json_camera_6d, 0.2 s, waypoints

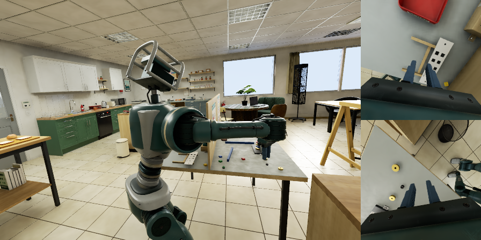R 482 205 897, 7 98 18, -80 16 -58, 28. L 16 169 1159, 6 98 19, 99 -3 -16, 26. Base. Camera 492, -7 -98 -19
{"right": {"position": [0.482, 0.205, 0.897], "rotation": [0.595, 0.109, -0.796, -0.801, 0.163, -0.576], "gripper": 0.028}, "left": {"position": [0.016, 0.169, 1.159], "rotation": [0.150, -0.201, 0.968, 0.987, -0.033, -0.160], "gripper": 0.026}, "base": [0.000, 0.000, 0.000]}

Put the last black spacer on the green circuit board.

{"right": {"position": [0.481, 0.204, 0.896], "rotation": [0.595, 0.109, -0.796, -0.801, 0.166, -0.576], "gripper": 0.028}, "left": {"position": [0.016, 0.168, 1.158], "rotation": [0.150, -0.202, 0.968, 0.987, -0.034, -0.160], "gripper": 0.026}, "base": [0.030, -0.014, 0.066]}
